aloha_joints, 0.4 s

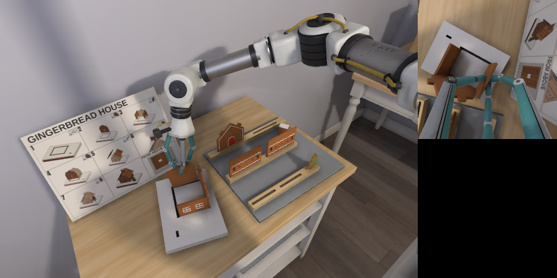R joints 88 30 -105 73 -75 66 -113, 592 -37 83, -4 25 -97, 87 -46 -16, 1, tips 0 -9 198, 3 5 199, -3 5 199. Torso joints 437. Base. Camera 123 200 691, 57 -45 -68, -68 -73 -9
[1.530, 0.518, -1.831, 1.273, -1.301, 1.156, -1.965, 0.00, 0.000, -0.009, 0.198, 0.003, 0.005, 0.199, -0.003, 0.005, 0.199, 0.437, 0.000, 0.000, 0.000]

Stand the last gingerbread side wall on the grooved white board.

[1.552, 0.528, -1.853, 1.336, -1.362, 1.116, -1.873, 0.37, 0.000, 0.027, 0.180, -0.038, -0.022, 0.170, 0.038, -0.023, 0.169, 0.437, 0.000, 0.000, 0.000]
